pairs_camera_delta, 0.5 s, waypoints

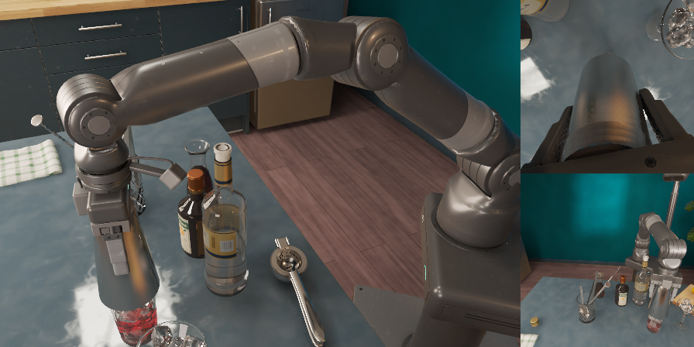R -206 107 659, -3 81 58, 23 57 -79, 76. Camera 689, 2 -81 -58

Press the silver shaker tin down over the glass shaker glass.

position x=+0 y=+0 z=+0 rotation rx=+0.0 ry=+0.4 rz=+0.0 grip=+16
